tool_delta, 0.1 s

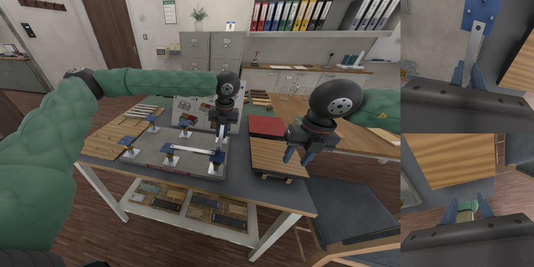R 306 330 295, 0 100 0, 97 0 -24, 42. L 89 348 459, 0 100 0, 97 0 -23, 17. Base. Camera 453, 0 60 80, 100 0 0

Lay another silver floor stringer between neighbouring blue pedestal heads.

R500500500 L501500501500500500490 B500500500
